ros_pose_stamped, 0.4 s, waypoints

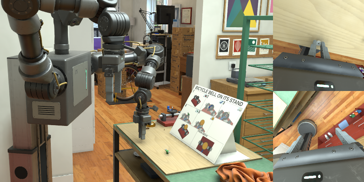R 368 -407 1253, 0 0 -100, 0 -100 0, 110. L 389 179 899, 0 0 -100, 54 -84 0, 15. Base. Camera 570 -1373 1477, -13 97 -22, 99 14 2
right_pose: {position: {x: 0.3677, y: -0.4068, z: 1.2525}, orientation: {x: -1.000, y: 0.000, z: 0.000, w: 0.000}}
right_gripper: {position: 0.1100}
left_pose: {position: {x: 0.3891, y: 0.1793, z: 0.8994}, orientation: {x: 0.960, y: 0.279, z: 0.000, w: 0.000}}
left_gripper: {position: 0.0150}
base: {forward: 0.0000, left: 0.0000, turn_left: 0.000}

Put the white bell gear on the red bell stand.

right_pose: {position: {x: 0.3671, y: -0.4068, z: 1.2528}, orientation: {x: -1.000, y: 0.000, z: 0.000, w: 0.000}}
left_pose: {position: {x: 0.4053, y: 0.2211, z: 0.9515}, orientation: {x: 0.958, y: 0.287, z: 0.000, w: 0.001}}
left_gripper: {position: 0.0090}
